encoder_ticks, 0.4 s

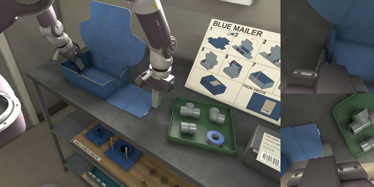R joints 14 51 19 78 -1 32 -14, 504 -302 43, -1 -1 -100, 1 -100 1, 0. L joints -10 45 25 99 21 -14 -10, 511 130 32, 42 1 -91, 3 -100 0, 13. Torso joints 795. Base. Camera 27 -558 505, 65 45 -62, 59 -80 4
2209,2627,2266,2936,2039,2413,1886,0,1937,2557,2329,3174,2285,1893,1936,13,795,0,0,2048

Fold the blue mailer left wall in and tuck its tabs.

2208,2632,2264,2930,2039,2417,1887,0,1932,2584,2331,3152,2287,1888,1939,10,794,0,0,2048
